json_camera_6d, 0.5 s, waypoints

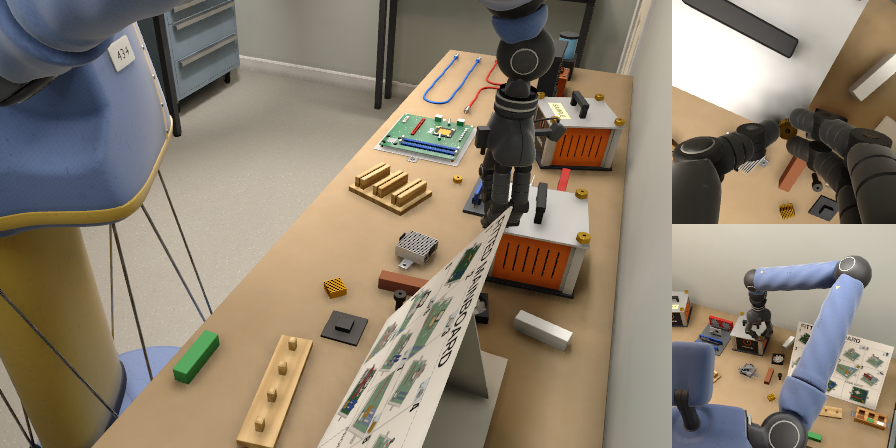R 260 -20 947, 0 82 57, 7 57 -82, 7, tips 0 -16 176, 15 15 177, -15 13 177. Base. Camera 662, 1 -82 -57
{"arm": {"position": [0.260, -0.020, 0.947], "rotation": [0.998, -0.036, 0.059, 0.069, 0.573, -0.817], "gripper": 0.007, "thumb": [0.000, -0.016, 0.176], "index": [0.015, 0.015, 0.177], "middle": [-0.015, 0.013, 0.177]}, "base": [0.000, 0.000, 0.000]}

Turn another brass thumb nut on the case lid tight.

{"arm": {"position": [0.262, -0.019, 0.946], "rotation": [0.612, 0.455, -0.647, -0.791, 0.350, -0.502], "gripper": 0.000, "thumb": [0.000, -0.006, 0.172], "index": [0.015, 0.007, 0.174], "middle": [-0.015, 0.009, 0.176]}, "base": [0.000, 0.000, 0.000]}
